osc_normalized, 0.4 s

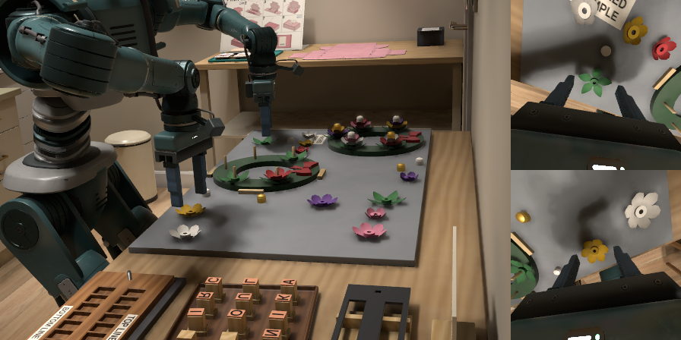R 272 -176 55, 0 0 -100, -27 -96 0, 63. L 301 313 55, 0 0 -100, 18 -98 0, 76. Base. Camera 702 -1291 453, -25 92 -29, 97 24 -7

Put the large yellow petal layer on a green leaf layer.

[0.000, 0.000, 0.000, 0.000, 0.000, 0.000, -0.15, -0.004, 0.009, -0.004, -0.002, 0.001, -0.017, -0.39, 0.000, 0.000, 0.000]
